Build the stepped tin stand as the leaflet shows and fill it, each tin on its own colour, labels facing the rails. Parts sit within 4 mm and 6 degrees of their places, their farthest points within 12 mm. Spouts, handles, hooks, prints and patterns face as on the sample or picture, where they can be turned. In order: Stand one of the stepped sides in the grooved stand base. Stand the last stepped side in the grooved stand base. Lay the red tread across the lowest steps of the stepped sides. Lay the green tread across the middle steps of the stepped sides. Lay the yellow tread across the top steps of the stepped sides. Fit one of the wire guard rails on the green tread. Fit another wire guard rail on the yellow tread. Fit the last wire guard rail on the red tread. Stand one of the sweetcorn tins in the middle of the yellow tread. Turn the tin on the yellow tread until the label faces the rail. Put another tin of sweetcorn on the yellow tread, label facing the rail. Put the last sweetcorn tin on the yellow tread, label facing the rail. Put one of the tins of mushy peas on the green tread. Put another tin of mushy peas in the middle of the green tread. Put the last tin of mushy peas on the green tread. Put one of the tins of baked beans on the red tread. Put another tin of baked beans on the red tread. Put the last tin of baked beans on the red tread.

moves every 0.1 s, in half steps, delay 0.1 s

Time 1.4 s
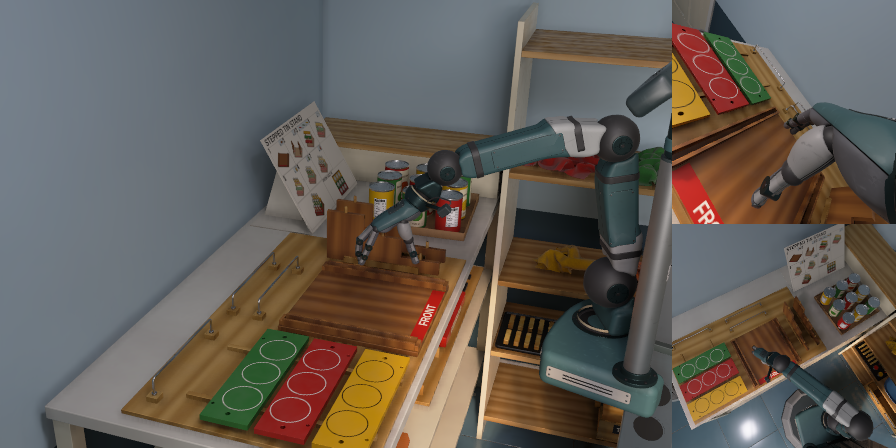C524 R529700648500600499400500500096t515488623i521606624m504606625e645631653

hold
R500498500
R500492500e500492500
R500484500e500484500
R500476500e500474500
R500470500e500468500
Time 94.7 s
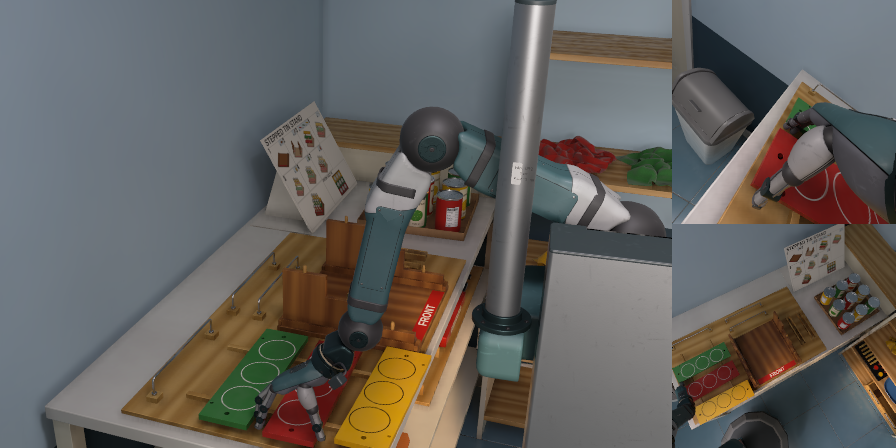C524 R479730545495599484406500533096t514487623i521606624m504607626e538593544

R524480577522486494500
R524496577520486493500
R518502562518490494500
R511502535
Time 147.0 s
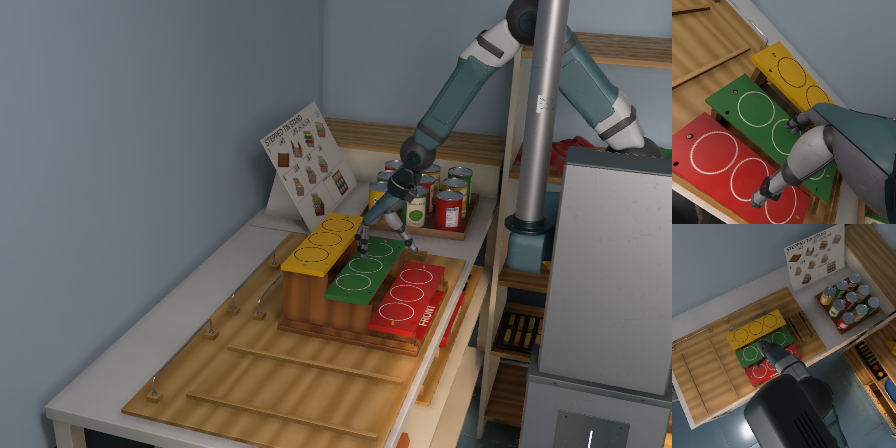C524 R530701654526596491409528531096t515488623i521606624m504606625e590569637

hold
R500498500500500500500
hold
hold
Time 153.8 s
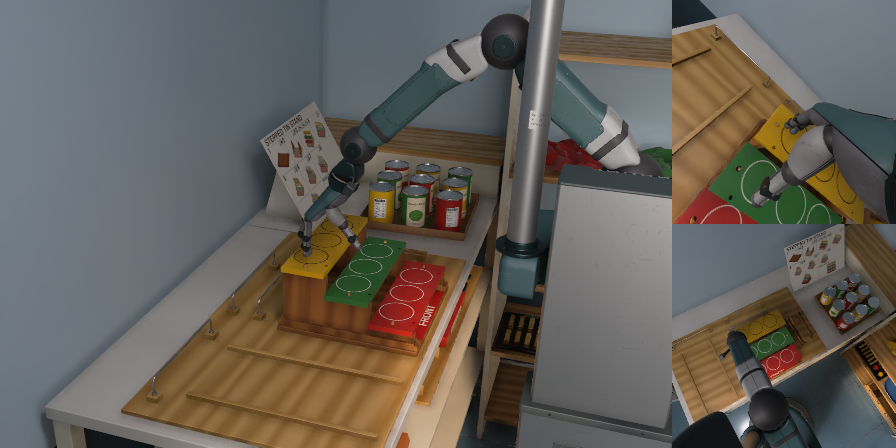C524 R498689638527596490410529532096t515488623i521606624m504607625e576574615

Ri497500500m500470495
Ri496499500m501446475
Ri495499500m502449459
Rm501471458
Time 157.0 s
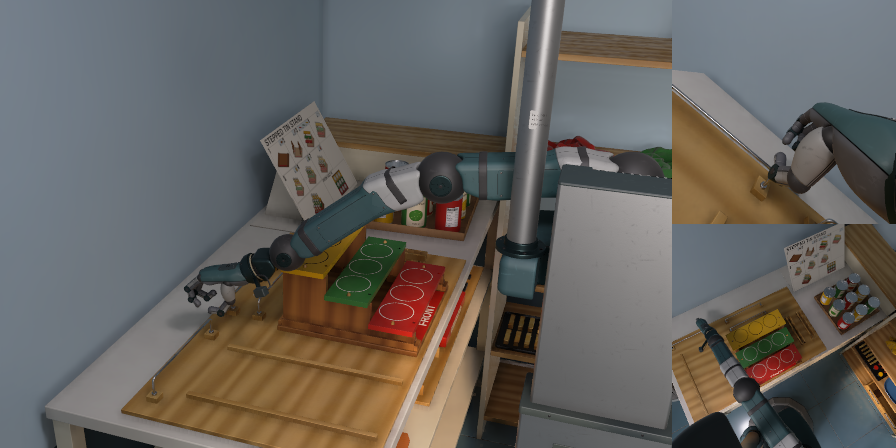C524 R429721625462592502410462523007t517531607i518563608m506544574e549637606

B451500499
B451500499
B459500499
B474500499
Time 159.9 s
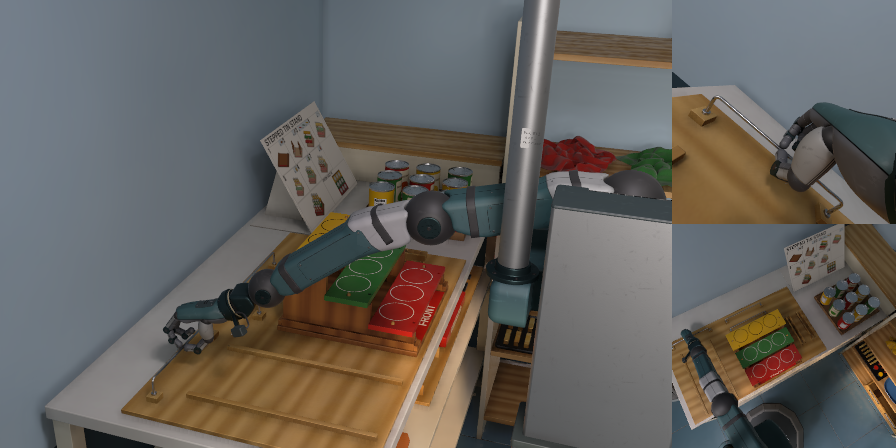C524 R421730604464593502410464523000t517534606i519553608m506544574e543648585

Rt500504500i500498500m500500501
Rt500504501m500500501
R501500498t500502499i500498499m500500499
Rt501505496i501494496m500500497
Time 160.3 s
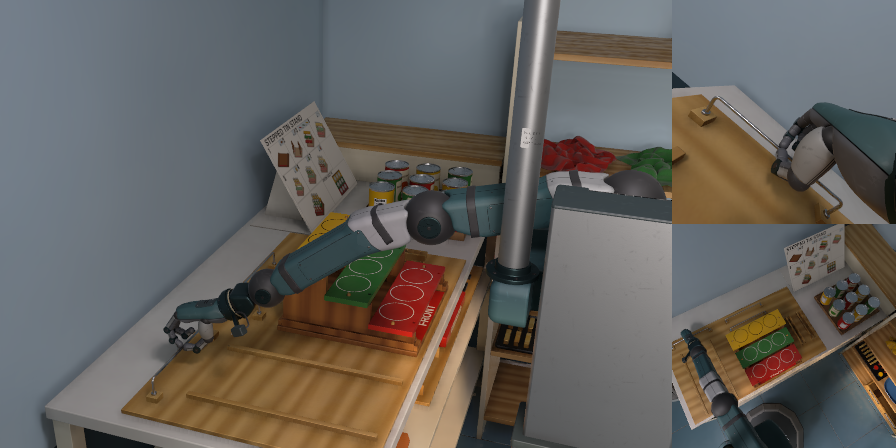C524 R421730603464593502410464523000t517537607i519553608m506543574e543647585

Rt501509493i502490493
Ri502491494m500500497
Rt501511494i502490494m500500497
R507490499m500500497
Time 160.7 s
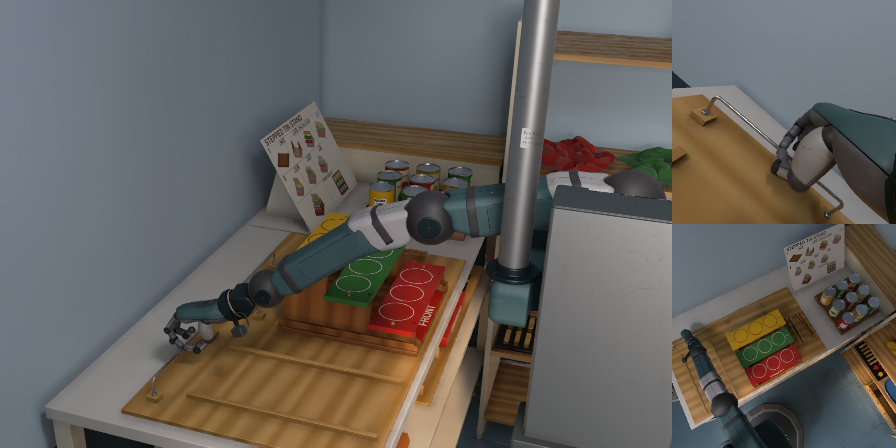C524 R421730603464593502410464523000t518537606i519552607m506544570e543648585

R519474495m500500497
R539460490
R561458484498500499500m500500497
R578460478496500500500
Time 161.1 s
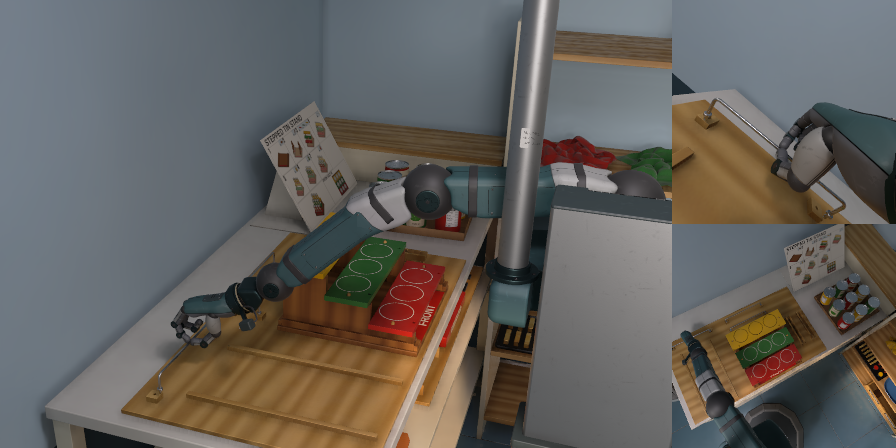C524 R429723601463593501410464523000t518537606i519551608m506544567e542628585

R586462475m500500497
R591462473
R597462471496500498500
R601460470496500500500m500501498
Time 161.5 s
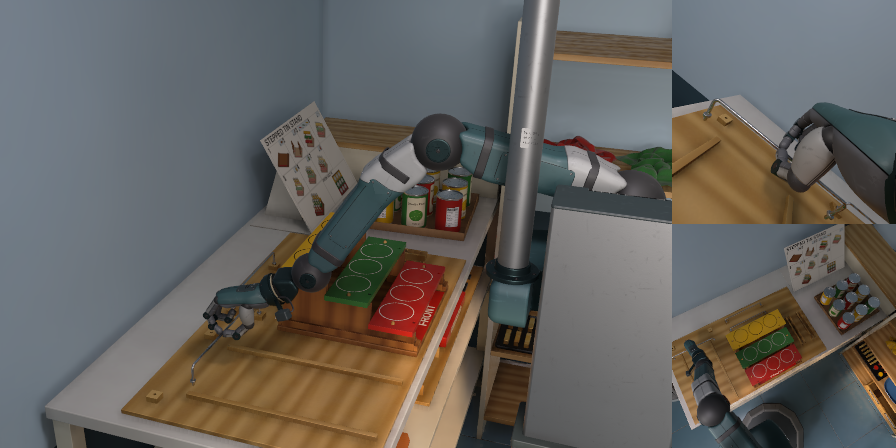C524 R448716596462593500410464524000t518537606i519551608m506544564e546606584

R603460471496500500500
R601460470496500500500
R601462470
R599462470496500498500
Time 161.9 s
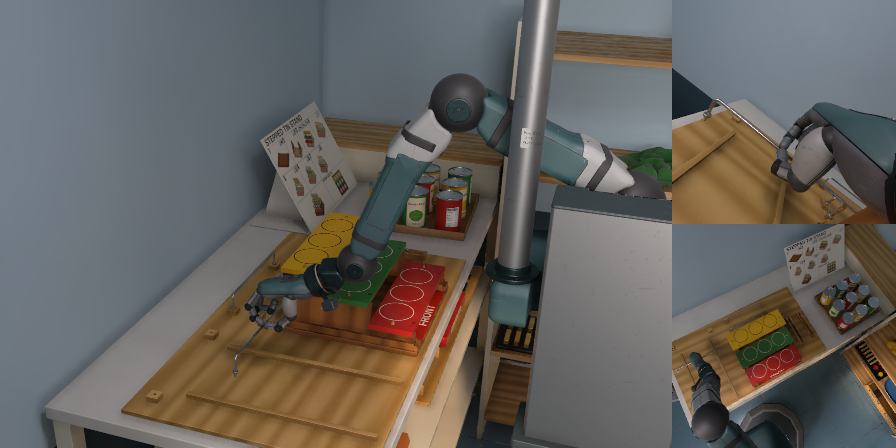C524 R469707590461592497411463526000t518537606i519551608m506545563e553590581

R597462471496500500500
R594464472496500500500
R589466472496500500500
R579470476
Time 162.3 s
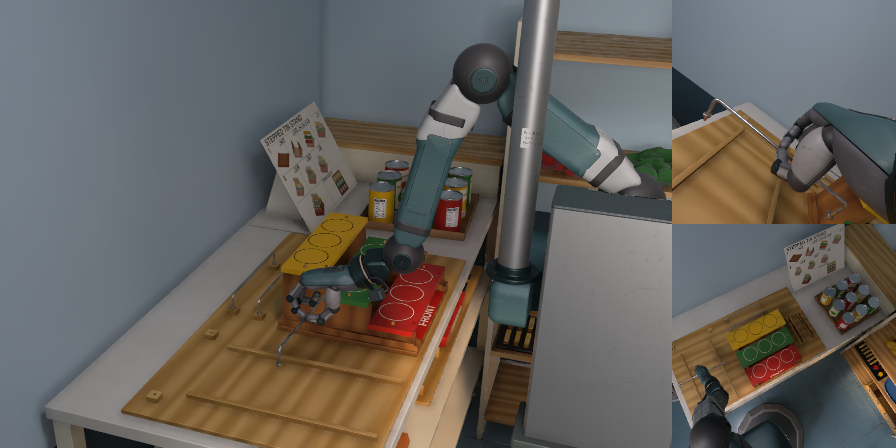C524 R489699584461592495411463527000t518537606i519552608m506545563e561578579

R567474480498500499500
R547482485498500499500
R521492491498500499500
hold
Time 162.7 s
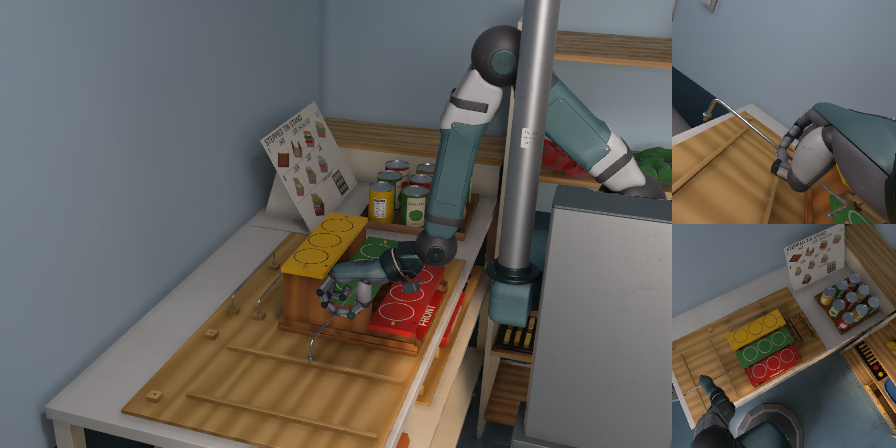C524 R499695581461592493411464527000t518537606i519551608m506545563e566572578

R498500499
hold
B503500500
B510500500
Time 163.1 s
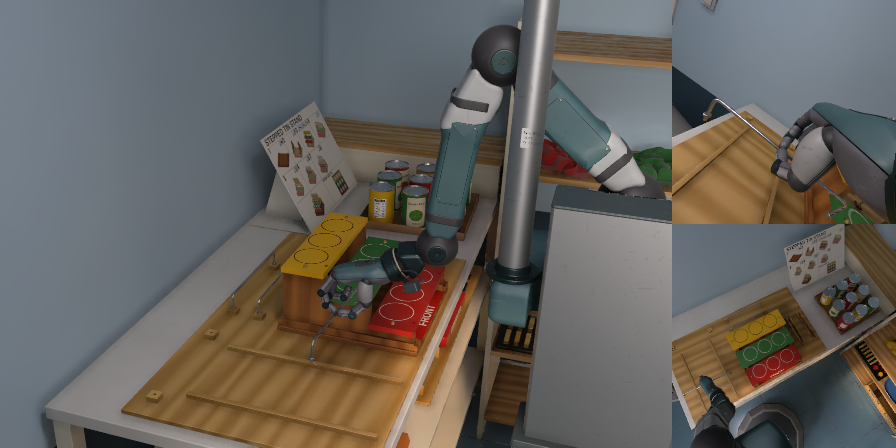C524 R499696581461592493411464527000t518537606i519552608m506545563e566572578

B521500500
B532500500
B543500500
B552500500
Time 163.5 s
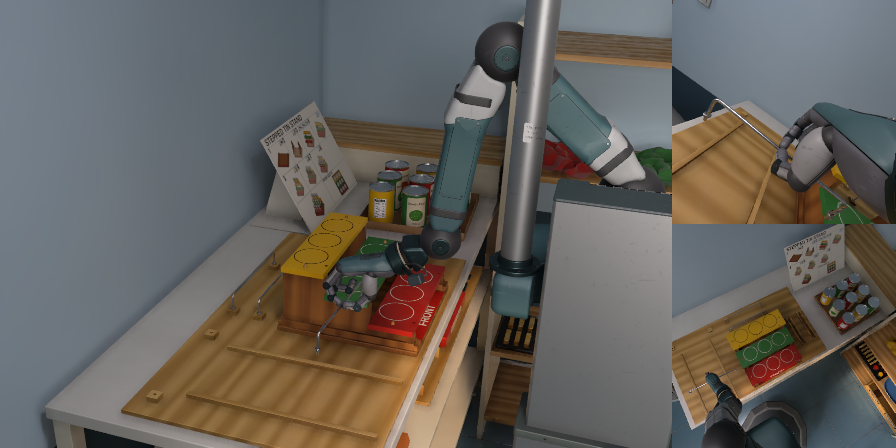C524 R503696592461592493411464527000t518537606i519552608m506545563e570572590

B559500500
B564500501
B567500501
B569500500
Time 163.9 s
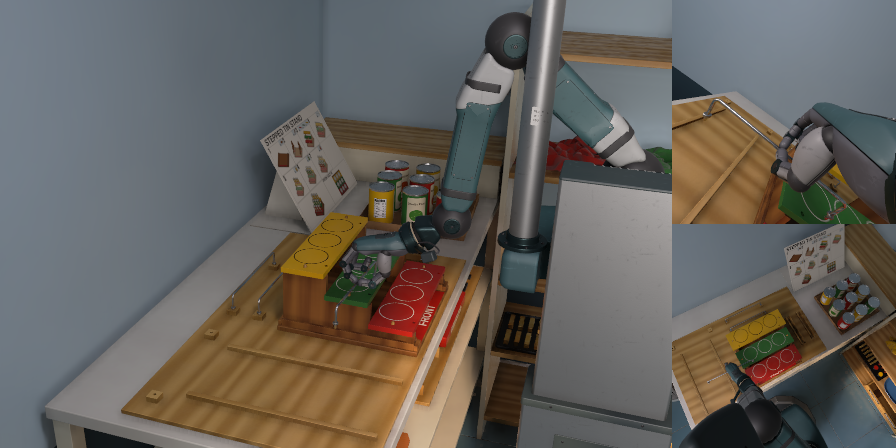C524 R512696617461592493411464527000t518537606i519551608m506545563e579572614

B569500500
B566500500
B561500500
B555500500
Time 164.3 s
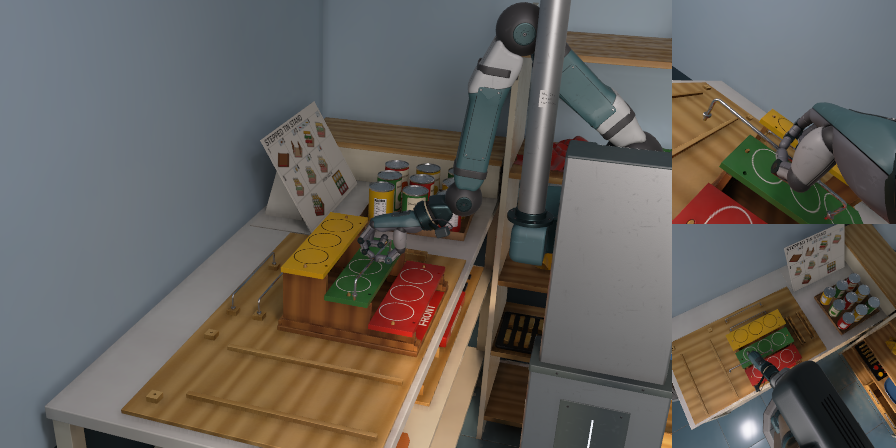C524 R521696644461592493411464527000t518537606i519552608m506545563e589572640

B548500500
B539500500
B528500500
B517500500
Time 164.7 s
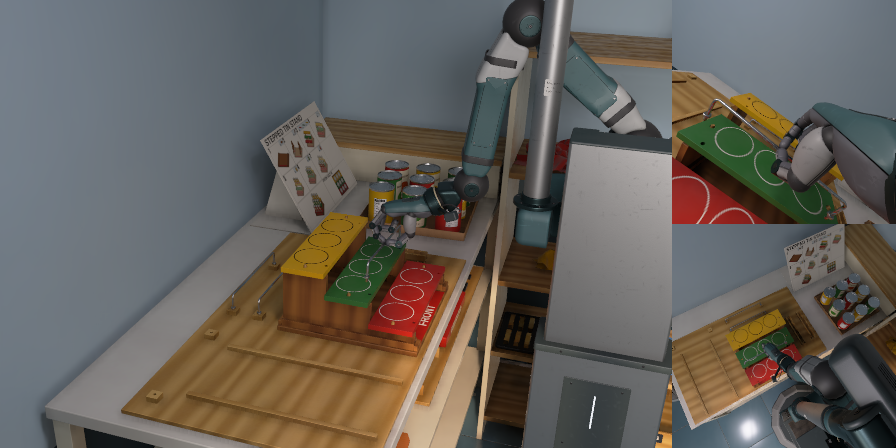C524 R527696660461592493411464527000t518537606i519552608m506545563e594572656

hold
hold
hold
hold
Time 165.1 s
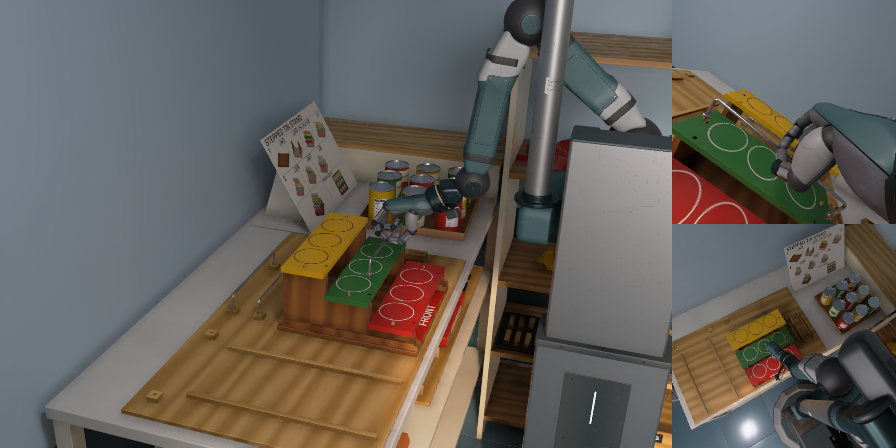C524 R527696661461592493411464527000t518537606i519551608m506545563e595572658

hold
R498514499502498494500
R496528498504496491500
R496530498504496491500
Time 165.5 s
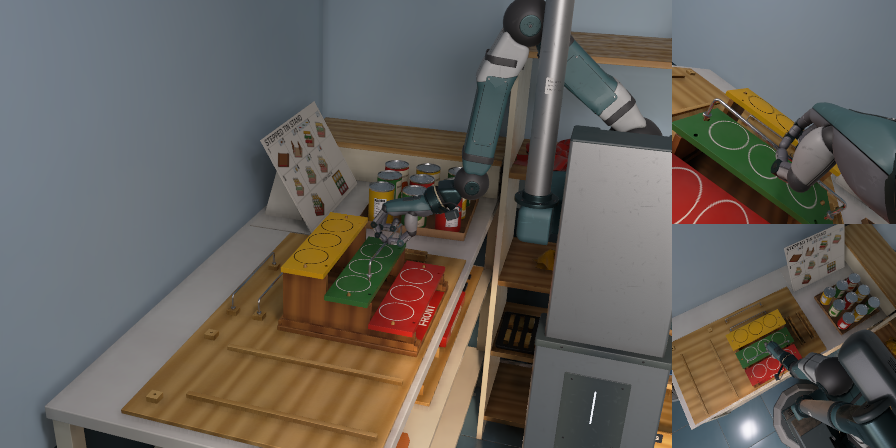C524 R527699661464593494409467525000t518537606i519552608m506545563e593574658

R498522499500498494500
R500516500
R503514499501500498500
R500512500
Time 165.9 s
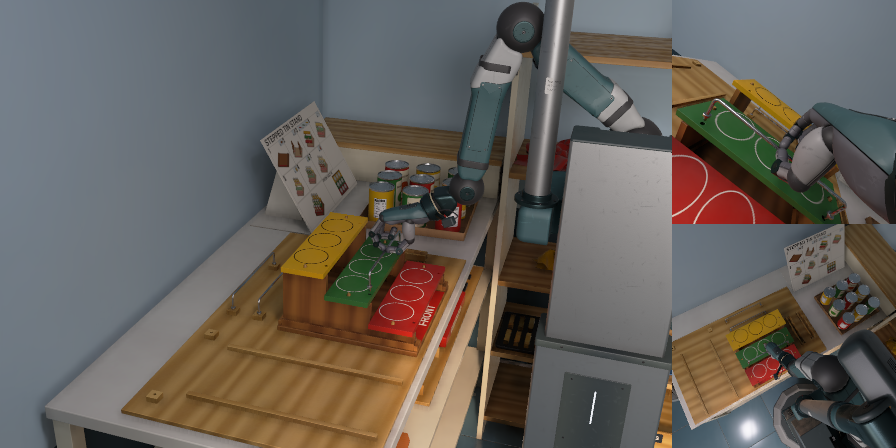C524 R527703661467594494408469524000t518537606i519552608m506545563e591576658

R500512500
R503512499
R503514499
R503516499
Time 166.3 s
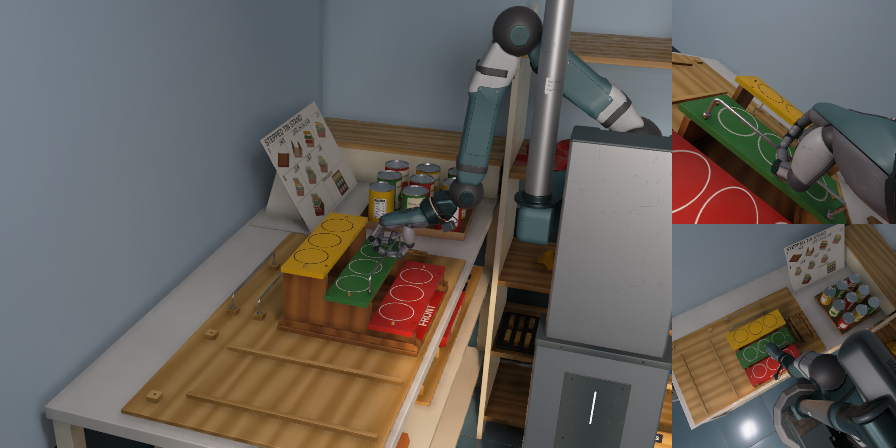C524 R527705661467594494408469524000t518537606i519552608m506545563e589578658

R503518499500500500500
hold
hold
hold
R500508500t500505498i501495498
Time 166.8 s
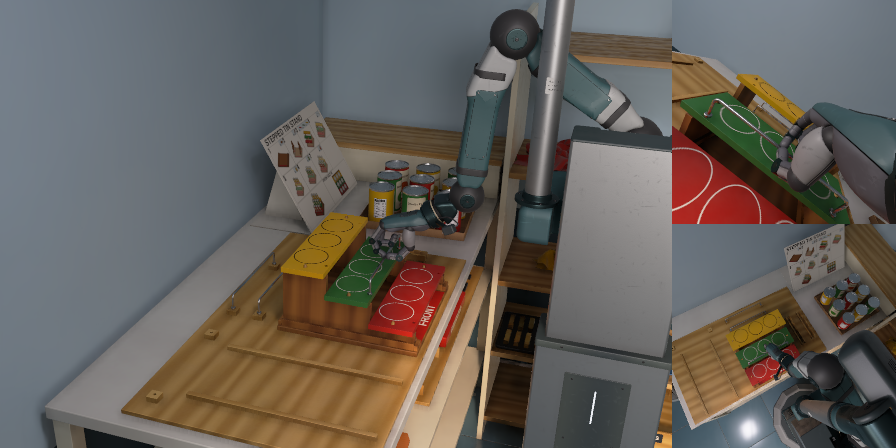C524 R527706660467594494408469524000t518538605i519552607m506545563e588579658

R500506500500500500500t500500501i500499500
R502504501t500498500i500502500
R502500501t500495500i499504500
R500496500t500492500i499510500m500499503
R500486500499500502500t500494501i499510500m500499506
R502470501t500498501i499506500m500500507
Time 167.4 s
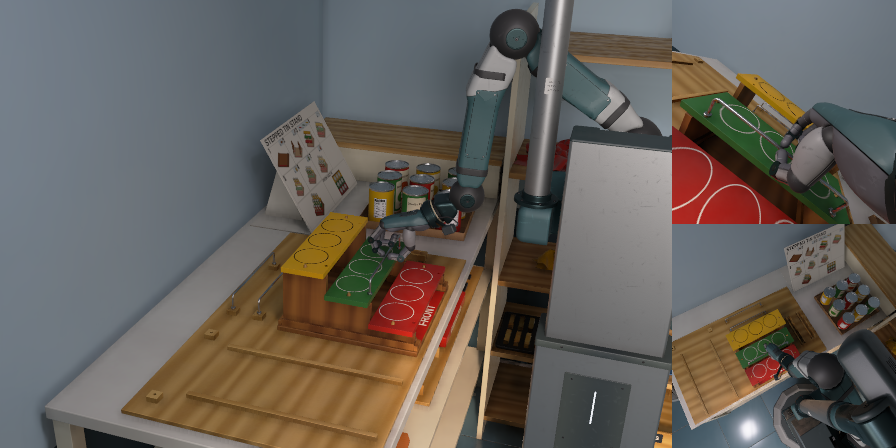C524 R527706661467594494408469524005t518532605i518559607m506544564e589578658

R502458501m500500506
R500468500i500500501m500500505
Rm500500502
Rm500500502
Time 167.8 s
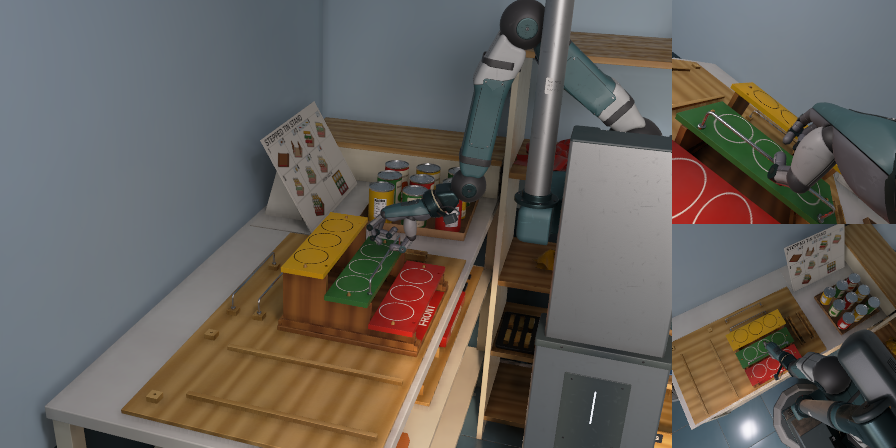C524 R528699661466594494408468525007t518531606i518563608m506544572e593574658

R500500500m500500502
B501500500
B509500500
R500500500 B524500501
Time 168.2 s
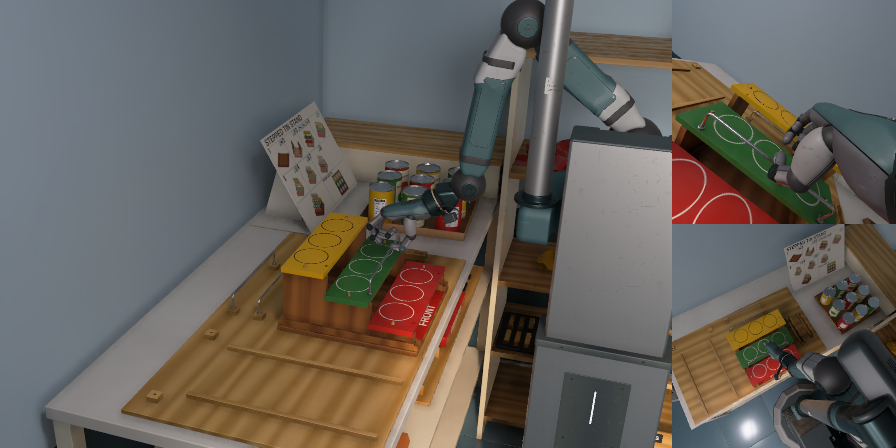C524 R528699661466594494408468525007t518531606i518563608m506544574e594574659

B539500501
B550500501
B554500501
B551500501
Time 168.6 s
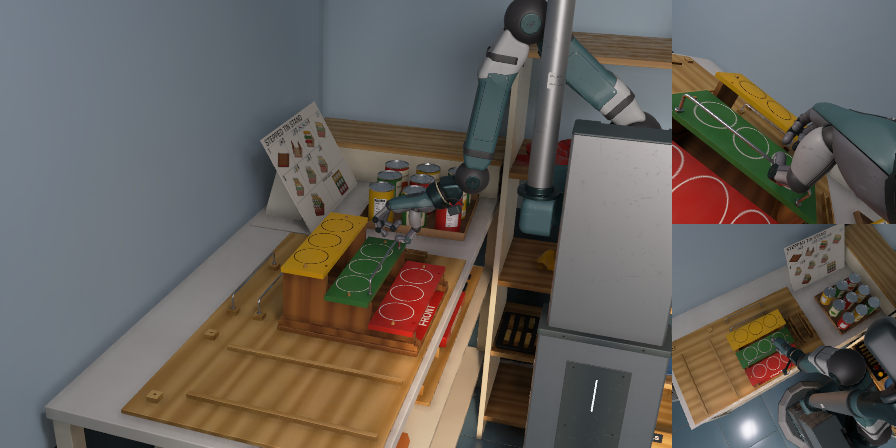C524 R533699677466594494408468524007t518531606i518563608m506544574e600574677

B541500501
B527500500
B511500501
B502500506
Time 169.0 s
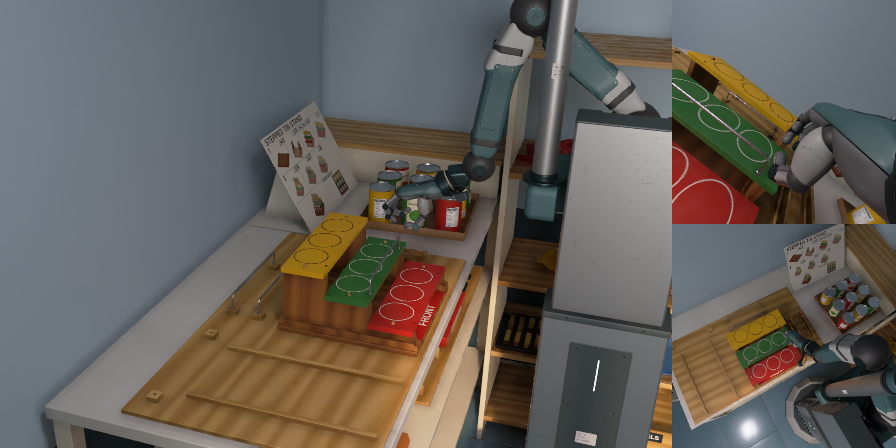C524 R538699691466594493408468524007t518531606i518563608m506544574e604574688

B500500515
B503500525
B506500534
R500500500 B508500543
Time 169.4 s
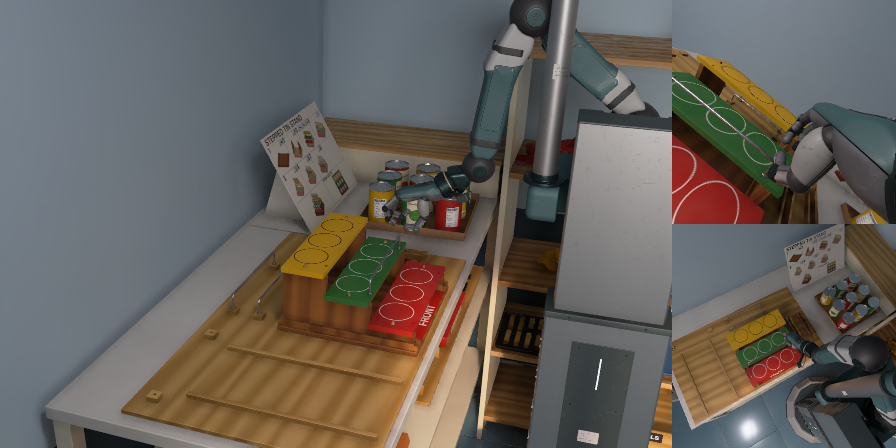C524 R537699685466594492407468520007t518531606i518563608m506544574e603574686

B508500551
B509501559
R501500498 B510501566
B511501571
